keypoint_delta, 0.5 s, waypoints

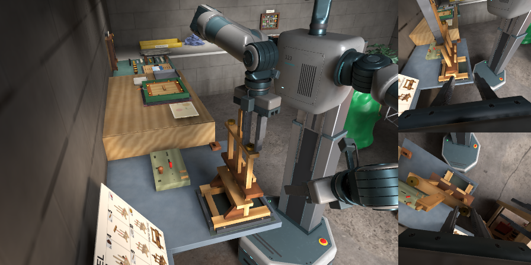R 146 431 665, -1 100 0, 61 0 -79, 37. L 259 491 538, -19 66 73, 97 0 26, 60. Base. Camera 759, -1 50 86, 100 3 0

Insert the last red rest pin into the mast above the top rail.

R477474491497501489504497494 L500500500 B500500500
